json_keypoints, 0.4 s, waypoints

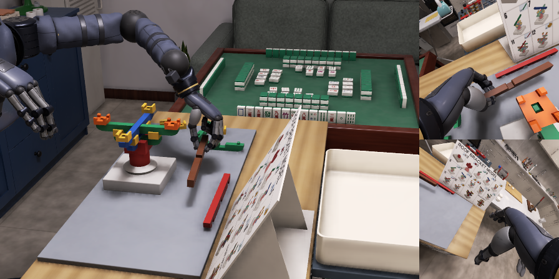R 424 -334 329, 0 0 -100, 100 0 0, 96, tips 15 -12 123, 21 106 124, 4 106 125, -13 107 122, -28 104 102. L 610 150 91, -10 -28 -95, -99 -10 14, 11, tips 15 -34 124, 23 -61 125, 6 -60 125, -10 -40 59, -21 -40 53. Camera 1033 -1199 743, -26 87 -41, 96 28 -2
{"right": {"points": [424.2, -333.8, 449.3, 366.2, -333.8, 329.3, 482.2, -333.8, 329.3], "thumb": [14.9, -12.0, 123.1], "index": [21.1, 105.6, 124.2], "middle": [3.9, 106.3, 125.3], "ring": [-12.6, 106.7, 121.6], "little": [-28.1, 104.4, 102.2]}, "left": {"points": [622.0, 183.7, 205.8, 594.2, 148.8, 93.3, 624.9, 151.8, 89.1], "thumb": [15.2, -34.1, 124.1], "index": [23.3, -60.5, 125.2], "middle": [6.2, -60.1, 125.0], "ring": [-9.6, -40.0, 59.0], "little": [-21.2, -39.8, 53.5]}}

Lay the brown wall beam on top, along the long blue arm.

{"right": {"points": [424.2, -333.8, 449.2, 366.2, -333.8, 329.2, 482.2, -333.8, 329.2]}, "left": {"points": [614.4, 182.5, 284.7, 591.8, 148.1, 171.5, 611.5, 150.0, 168.8], "thumb": [17.0, -51.0, 118.3], "index": [22.0, -52.0, 122.3], "middle": [5.7, -51.3, 121.2], "ring": [-10.1, -41.4, 56.8], "little": [-21.0, -40.6, 52.3]}}
